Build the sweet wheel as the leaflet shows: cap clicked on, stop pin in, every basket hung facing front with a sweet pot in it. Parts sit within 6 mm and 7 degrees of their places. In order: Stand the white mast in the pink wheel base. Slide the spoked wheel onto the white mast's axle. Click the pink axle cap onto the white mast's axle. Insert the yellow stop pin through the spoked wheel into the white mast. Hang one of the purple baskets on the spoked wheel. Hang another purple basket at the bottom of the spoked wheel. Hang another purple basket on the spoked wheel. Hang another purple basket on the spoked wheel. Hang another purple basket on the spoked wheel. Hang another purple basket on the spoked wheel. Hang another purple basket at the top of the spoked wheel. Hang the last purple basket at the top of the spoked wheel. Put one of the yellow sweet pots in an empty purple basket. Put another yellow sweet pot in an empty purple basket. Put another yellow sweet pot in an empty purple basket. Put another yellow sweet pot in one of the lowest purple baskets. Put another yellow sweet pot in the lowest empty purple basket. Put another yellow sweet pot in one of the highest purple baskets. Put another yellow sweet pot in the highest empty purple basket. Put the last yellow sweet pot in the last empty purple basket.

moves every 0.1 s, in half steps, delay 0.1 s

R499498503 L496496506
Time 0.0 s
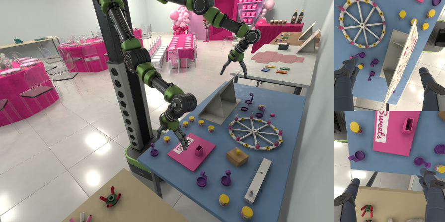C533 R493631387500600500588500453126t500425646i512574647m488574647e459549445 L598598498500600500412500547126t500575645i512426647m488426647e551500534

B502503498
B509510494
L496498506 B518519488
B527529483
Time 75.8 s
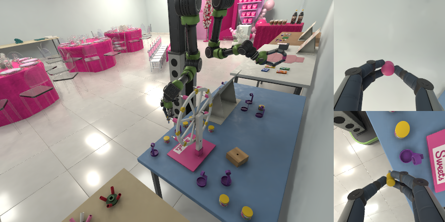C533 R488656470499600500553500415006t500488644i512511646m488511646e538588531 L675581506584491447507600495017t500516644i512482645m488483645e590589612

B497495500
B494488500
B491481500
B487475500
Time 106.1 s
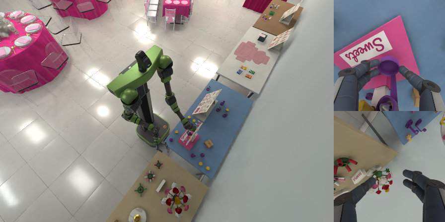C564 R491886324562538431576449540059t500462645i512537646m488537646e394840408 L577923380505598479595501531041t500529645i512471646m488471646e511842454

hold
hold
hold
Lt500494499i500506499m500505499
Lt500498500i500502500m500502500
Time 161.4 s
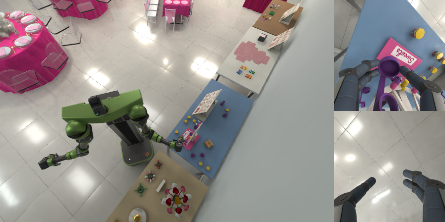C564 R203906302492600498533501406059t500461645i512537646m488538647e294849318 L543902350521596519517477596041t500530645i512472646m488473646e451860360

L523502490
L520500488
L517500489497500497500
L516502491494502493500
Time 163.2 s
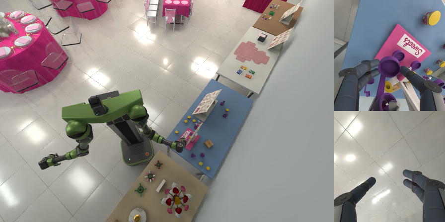C564 R203906302492600498533501406059t500461645i512537646m488538647e294849318 L550903345530595512518482597043t500531646i512471646m488472647e453859359

L495500496t500506500i500494500m500493500
L494500498
L493500497
L485500501t500501500
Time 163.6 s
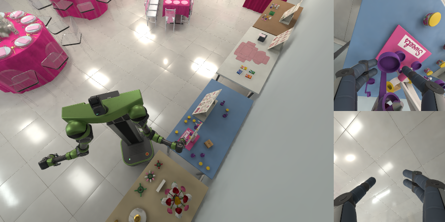C564 R203906302492600498533501406059t500461645i512537646m488538647e294849318 L549903345530595512518482597054t500537646i512466646m488466647e453859359

L477498504
L467498507m500499500
L460498510
L451496511
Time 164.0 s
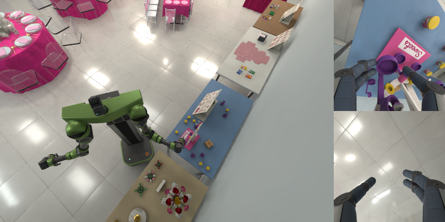C564 R203906302492600498533501406059t500461645i512537646m488538647e294849318 L546903345530595512518482597056t500538645i512464646m488464646e450860360

L446496512i500499500
L443496504499496504500
L446498490497492507500t500501500i500498500m500499500
L451500455489488517500
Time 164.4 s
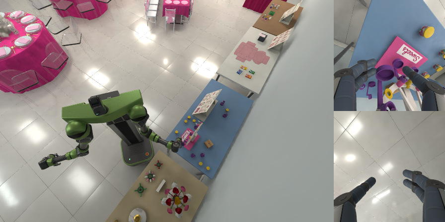C564 R203906302492600498533501406059t500461645i512537646m488538647e294849318 L538902346530595512517482597057t500538645i512464646m488464646e444860364

L460504419483488523500
L487506384477496527500
L515508366475506527500
L558510366478520519500
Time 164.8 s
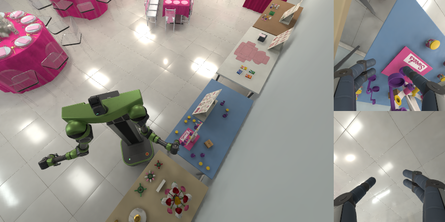C564 R203907302492600498533501406059t500461645i512537646m488538647e294849318 L531902336521598507513490599058t500538645i512463646m488463646e446860362

L594510377482532513500
L627510407490538503500
L648508439497542497500
L662506474502542494500
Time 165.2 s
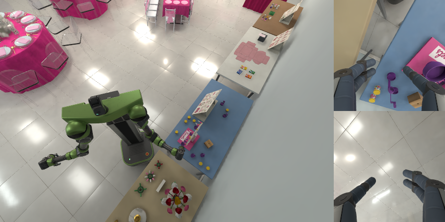C564 R203906302492600498533501406059t500461645i512537646m488538647e294849318 L542904317512599496526501596058t500538645i512463646m488463646e461857351

L664504503505540493500
L644506521506542500500
L613510528504542506500
L574516526503536510500
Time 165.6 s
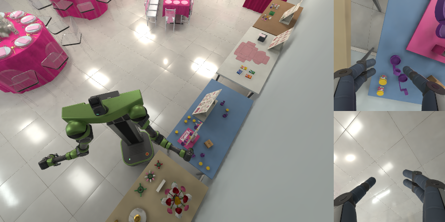C564 R203906302492600498533501406059t500461645i512537646m488538647e294849318 L566905313513599495546499589058t500538645i512463646m488463646e477851344

L542520518502524507500
L519516512
hold
L503504503500502500500
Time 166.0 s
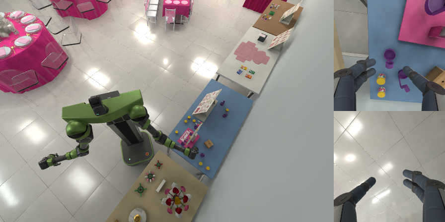C564 R203906302492600498533501406059t500461645i512537646m488538647e294849318 L575908316507600495560500580058t500538645i512463646m488463646e484848344

hold
hold
hold
L501510503
L502522501
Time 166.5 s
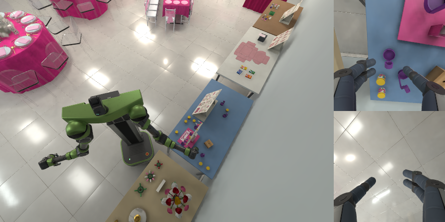C564 R203906302492600498533501406059t500461645i512537646m488538647e294849318 L576909316507600495560500580058t500538645i512463646m488463646e484848344

L504548501
L504570500
L505586498
L505592498
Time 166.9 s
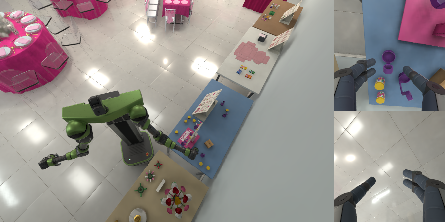C564 R203906302492600498533501406059t500461645i512537646m488538647e294849318 L576916316507600495560500580058t500538645i512463646m488463646e485847343

L505582498
L505564498
L503548499
L503538499
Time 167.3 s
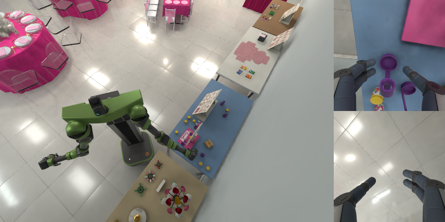C564 R203906302492600498533501406059t500461645i512537646m488538647e294849318 L577928316507600495560500580058t500538645i512463646m488463646e490844341

L500532500
L502526501
L500518500
hold
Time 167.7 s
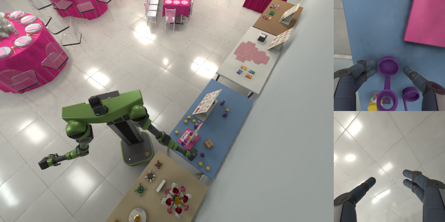C564 R203906302492600498533501406059t500461645i512537646m488538647e294849318 L578933315507600495560500580058t500538645i512463646m488463646e493841339

hold
Lt500496500i500504500m500504500
Lt500493500i500506500m500506500
Lt500494499i500505500m500505500
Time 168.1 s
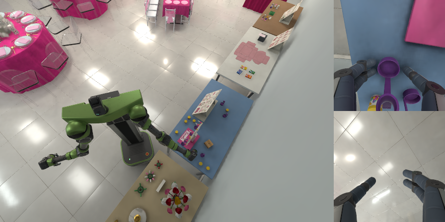C564 R203906302492600498533501406059t500461645i512537646m488538647e294849318 L577934315507600495560500580055t500537646i512464646m488465646e494841339

Lt500485497i500511499m500511498
Lt500478493i500518496m500518496
Lt500478493i500519496m500518496
Lt500484496i500515497m500516497
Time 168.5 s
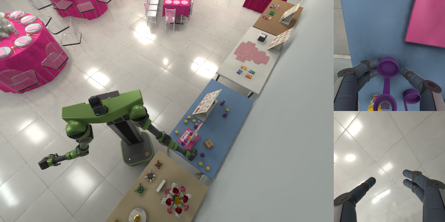C564 R203906302492600498533501406059t500461645i512537646m488538647e294849318 L577934315507600495560500580040t500527644i512470646m488470646e494841339

Lt500486497i500514498m500515497
Li500513498m500514497
Lt500486497i500511498m500513497
Lt500487497i500510498m500511498
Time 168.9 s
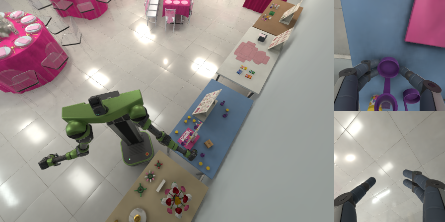C564 R203906302492600498533501406059t500461645i512537646m488538647e294849318 L577934315507600495560500580040t500528644i512471646m488471646e494841339

Lt500488497i500509498m500510498
Lt500489497i500508498
Lt500490498m500509498
R499500502498502499500 L501488503t500491498i500507498
R497502501 L499476502500498500500
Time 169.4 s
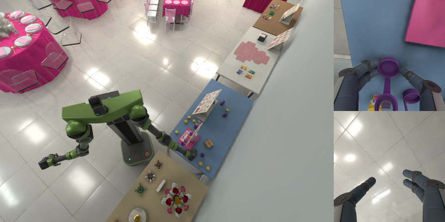C564 R203906302492600498533501406059t500461645i512537646m488538647e294849318 L577934315507600495560500580040t500528645i512471646m488471646e494841339

L485460499500496496500
L465450495500492496500
L431436491501488496500
L401420490500484500500
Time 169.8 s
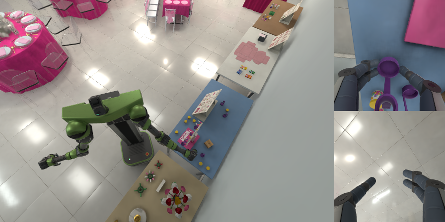C564 R203907302492600497532500405059t500461645i512537646m488538647e294848318 L576930315508600495559499581040t500529645i512471646m488471646e489844341

L375410491500480504500
L358402495498478506500
L352396506497476507500
L355392522498476506500
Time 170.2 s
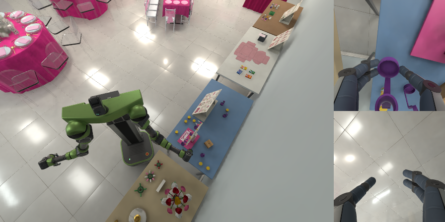C564 R203907302492600497532500405059t500461645i512537646m488538647e294848318 L560917313509600496551499586040t500529645i512471646m488471646e473853346

L367390546498476506500
L384386569499478502500
R501498503 L410386596500484500500
L433386618503490499500
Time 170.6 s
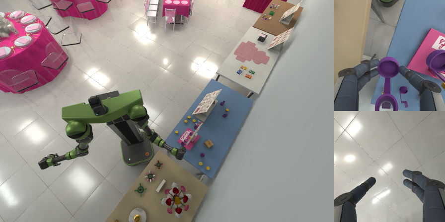C564 R203907302492600497532500405059t500461645i512537646m488538647e294848318 L539900318508600495540501592040t500529645i512471646m488471646e458858354

L463390636506500500500
L487398645508510501500
L513412635509528505500
L530430618507544509500
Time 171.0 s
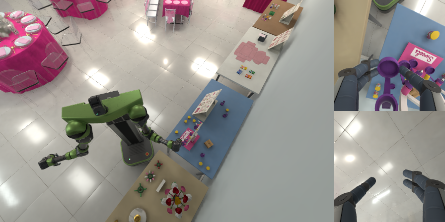C564 R203907302492600497532500405059t500461645i512537646m488538647e294848318 L531883336509600497538499592040t500529645i512471646m488471646e449860361

L539452583505552510500
L540470547501550509500
L537484516500536506500
L531492497
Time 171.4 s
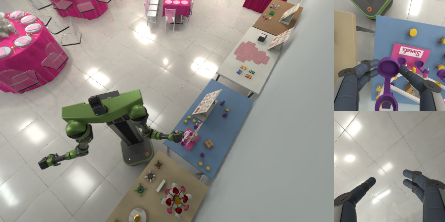C564 R203907302492600497532500405059t500461645i512537646m488538647e294848318 L535874351503600497559500581040t500529645i512471646m488471646e451860362

L523498491
L513498494500504500500
hold
L502500501
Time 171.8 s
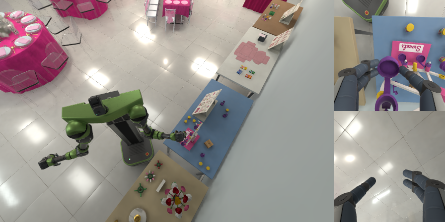C564 R203907302492600497532500405059t500461645i512537646m488538647e294848318 L539873350501600497566501575040t500529645i512471646m488471646e455859361

hold
hold
L504504500
L508508497
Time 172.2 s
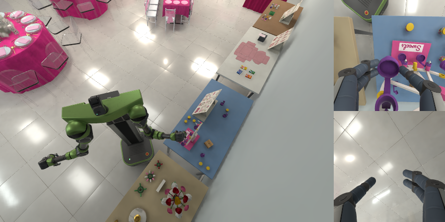C564 R203907302492600497532500405059t500461645i512537646m488538647e294848318 L539873350502600497566501575040t500529645i512471646m488471646e455859361

L514510492
L516508491499500497500
L517506489
L517504489
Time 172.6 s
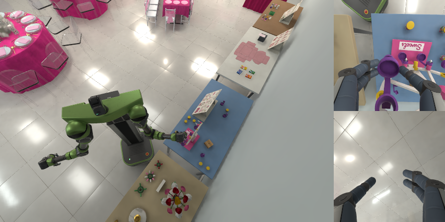C564 R203907302492600497532500405059t500461645i512537646m488538647e294848318 L541875349502600497566501575040t500529645i512471646m488471646e456859360

L515502489
L515500489
L514500490498500499500
L514502490495500496500
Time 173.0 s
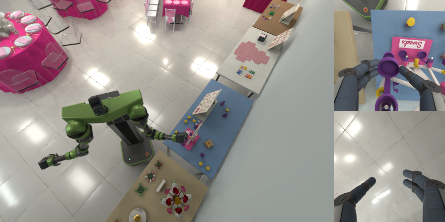C564 R203907302492600497532500405059t500461645i512537646m488538647e294848318 L543875347503600497566501575040t500529645i512471646m488471646e457859360

L514502490494500493500
L514504492492500493500
L512504492494500493500
L511502494496500494500
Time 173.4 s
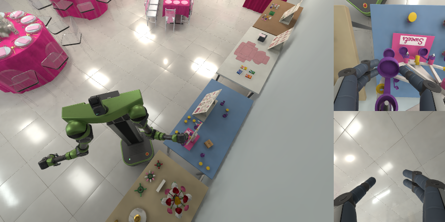C564 R203907302492600497532500405059t500461645i512537646m488538647e294848318 L545875345505600494566501575040t500529645i512471646m488471646e458859359

hold
hold
L502500501498500499500
hold
hold
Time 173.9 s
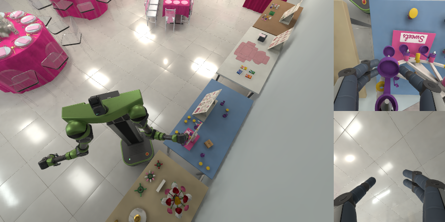C564 R203907302492600497532500405059t500461645i512537646m488538647e294848318 L547876344508599493566501575040t500529645i512471646m488471646e458859359

hold
Lt500493498i500506499m500507498
Lt500498500i500502500m500502500
Lt500501500i500499500m500499500
Lt500502500i500498500m500498500
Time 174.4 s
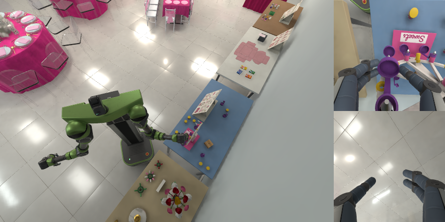C564 R203907302492600497532500405059t500461645i512537646m488538647e294848318 L547876344508599492566501575041t500529645i512471646m488471646e458859359

Lt500503500i500497500m500497500
Lt500504500i500496500m500496500
Lt500506500i500495500m500495500
hold
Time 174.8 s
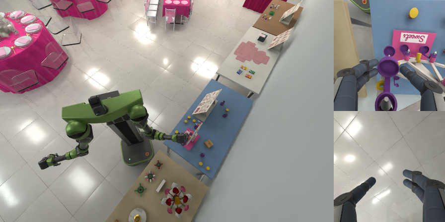C564 R203907302492600497532500405059t500461645i512537646m488538647e294848318 L547876344508599492566501575047t500532645i512468646m488468647e458859359

hold
hold
R499496502500502500500 L499500504m500499500
R496488505 L491500512
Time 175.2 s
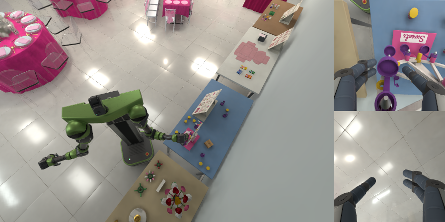C564 R203907302492600497532500405059t500461645i512537646m488538647e294848318 L547876344508599492566501575055t500537645i512464646m488464647e458859359

R490472509503502497500 L480500520
R478446517508504497500 L464498533
R465418525511506494500 L453496544
R450388535515510493500 L447498548500498500500
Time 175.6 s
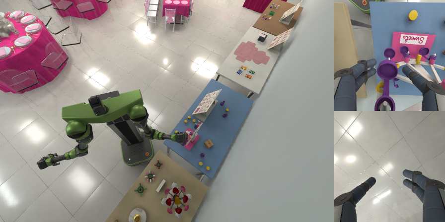C564 R202904303493600499531501405059t500461645i512537646m488538647e292847317 L544876346508599492566501575056t500537645i512464646m488464647e455859360

R442366540516512491500 L448508551499494502500
R439352543518512492500 L457534552498482506500
R440344546518514492500 L468564556495470509500t500502500i500498500m500499500
R440340546520514493500 L480596563492452510500
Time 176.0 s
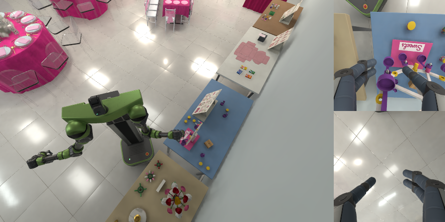C564 R194886309497600507526508404059t500461645i512537646m488538647e281840315 L536877353507599492564502577056t500537645i512464646m488464647e447860363

R442338544519516494500 L489622569490440509500
R442338544519516494500 L496636571491430507500m500499500
R444340545517516496500 L498640572492426503500
R444340545517514496500 L500634568495428502500
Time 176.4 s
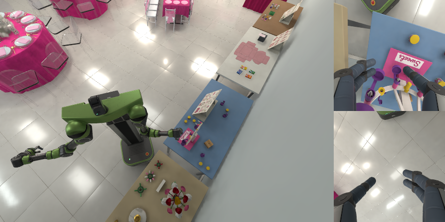C564 R184862316501599517519517403059t500461645i512537646m488538647e268827313 L534893363505599488540509591059t500539645i512463646m488463646e442860364

R446338546516512498500 L500624562497436501500
R447338544517512500500 L500598549499450502500
R449338545517510500500 L502570535502464501500
R454350542516508502500 L500542522
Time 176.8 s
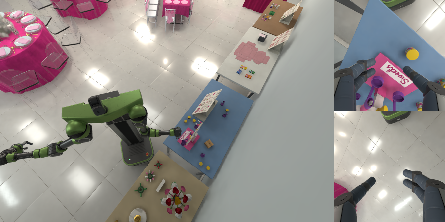C564 R175837322504597525513525404059t500461645i512537646m488538647e256810312 L533912372508599488506512599059t500539645i512463646m488463646e442860364

R460366538515506501500
R470396529
R480426520508502501500
R489456513
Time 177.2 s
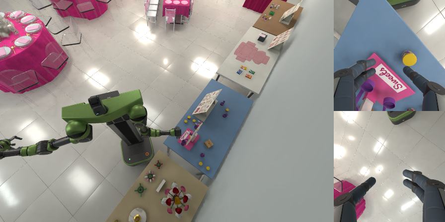C564 R169816328505594533509532406059t500461645i512537646m488538647e248792313 L533917375509599490498511599059t500539645i512463646m488463646e443860364

hold
R500490504
hold
hold
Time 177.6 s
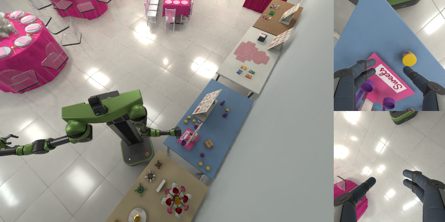C564 R167811330505594535508534406059t500461645i512537646m488538647e247787313 L533917375509599490498511599059t500539645i512463646m488463646e443860364

hold
hold
hold
R502498501
L503502499
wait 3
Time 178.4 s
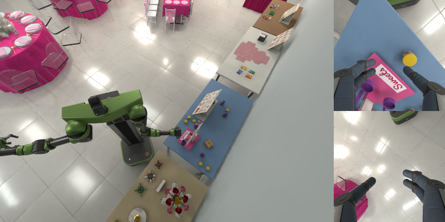C564 R167811330505594535508534406059t500461645i512537646m488538647e247787313 L533917375509599490498510599059t500539645i512463646m488463646e443860364

hold
B498504503
B495511508
B491519515
B487526521
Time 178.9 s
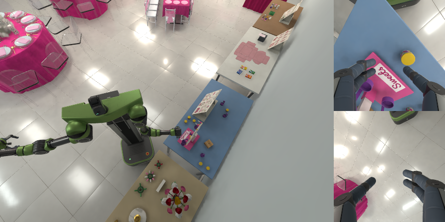C564 R168812328505594535509534407059t500461645i512537646m488538647e249787313 L534917377509599490497510599059t500539645i512463646m488463646e445860366

B483534527
B479541532
B475547537
B473551542
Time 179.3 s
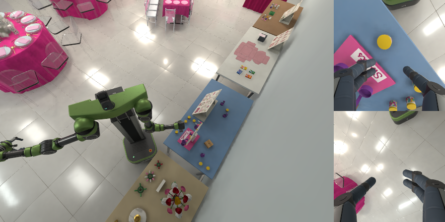C564 R183811323502594535516534407059t500461645i512537646m488538647e264788313 L545917399510599491489510599059t500539645i512463646m488463646e456860381

B470556546
B468559549
B467562550
B466564552
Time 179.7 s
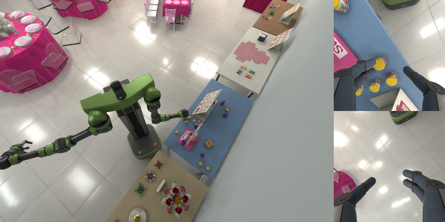C564 R209811316498594535528534410059t500461645i512537646m488538647e290787317 L557917438511599492477510597059t500539645i512463646m488463646e471860409

B465566553
B465565553
B466563551
B467561550
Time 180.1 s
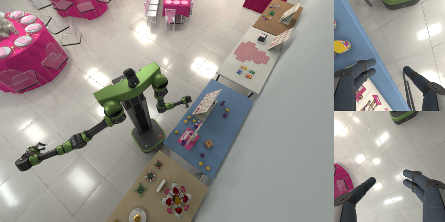C564 R240811312492594534541534416059t500461645i512537646m488538647e321787325 L566917486512599494462510592059t500539645i512463646m488463646e485860444

B469559548
B471555545
B474550540
B477545536
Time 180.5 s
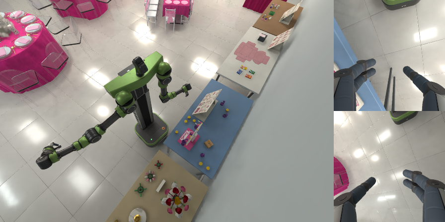C564 R269811313488594533553534422059t500461645i512537646m488538647e347787337 L567917530513599495450511586059t500539645i512463646m488463646e493860477

B480539531
B483532526
B488524519
B492516513
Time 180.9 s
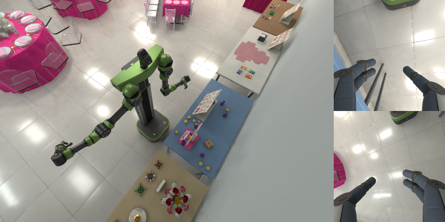C564 R288810316484594531560534427059t500461645i512537646m488538647e363787347 L565918560513599496442511581059t500539645i512463646m488463646e496860500

B496508507
B501504504
B507504504
B514508509
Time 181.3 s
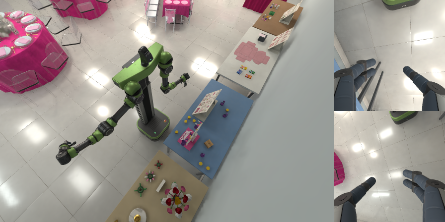C564 R293811317484594531562534429059t500461645i512537646m488538647e368787349 L564917568513599497440511579059t500539645i512463646m488463646e497860506

B521514514
B528519519
B534523523
B540527527
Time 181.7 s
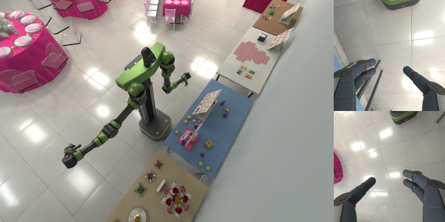C564 R307811310483594530564534431059t500461645i512537646m488538647e382788346 L569917571514599497437511577059t500539645i512463646m488463646e505860507

B545531531
B549534534
B553536537
B556539539
